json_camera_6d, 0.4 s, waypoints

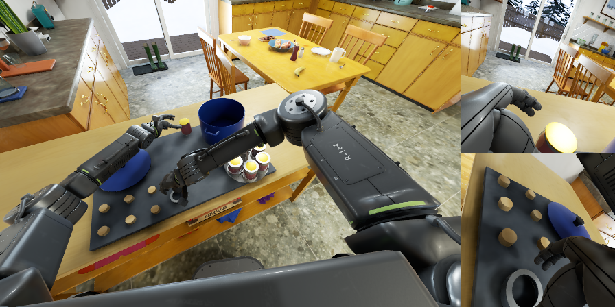R -196 142 567, 0 62 79, -97 -19 15, 65, tips 13 0 104, 20 78 105, 5 78 105, -8 34 55, -18 33 50. L -252 -145 730, 70 -9 71, 59 64 -50, 67, tips 13 0 104, 20 -79 106, 5 -79 106, -8 -34 56, -18 -33 50. Base. Camera 583, 0 -62 -79
{"right": {"position": [-0.196, 0.142, 0.567], "rotation": [-0.242, 0.763, -0.599, -0.970, -0.190, 0.149], "gripper": 0.065, "thumb": [0.013, 0.000, 0.104], "index": [0.020, 0.078, 0.105], "middle": [0.005, 0.078, 0.105], "ring": [-0.008, 0.034, 0.055], "little": [-0.018, 0.033, 0.050]}, "left": {"position": [-0.252, -0.145, 0.730], "rotation": [0.405, -0.767, -0.498, 0.586, 0.636, -0.503], "gripper": 0.067, "thumb": [0.013, 0.000, 0.104], "index": [0.020, -0.079, 0.106], "middle": [0.005, -0.079, 0.106], "ring": [-0.008, -0.034, 0.056], "little": [-0.018, -0.033, 0.050]}, "base": [0.000, 0.000, 0.000]}

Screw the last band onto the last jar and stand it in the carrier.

{"right": {"position": [-0.195, 0.155, 0.583], "rotation": [-0.242, 0.763, -0.599, -0.970, -0.191, 0.149], "gripper": 0.052, "thumb": [0.013, 0.007, 0.104], "index": [0.020, 0.073, 0.105], "middle": [0.005, 0.073, 0.105], "ring": [-0.008, 0.034, 0.055], "little": [-0.017, 0.033, 0.049]}, "left": {"position": [-0.237, -0.135, 0.761], "rotation": [0.405, -0.767, -0.498, 0.586, 0.636, -0.502], "gripper": 0.067, "thumb": [0.013, 0.001, 0.104], "index": [0.020, -0.080, 0.106], "middle": [0.005, -0.079, 0.105], "ring": [-0.008, -0.034, 0.055], "little": [-0.018, -0.033, 0.049]}, "base": [0.000, 0.000, 0.000]}
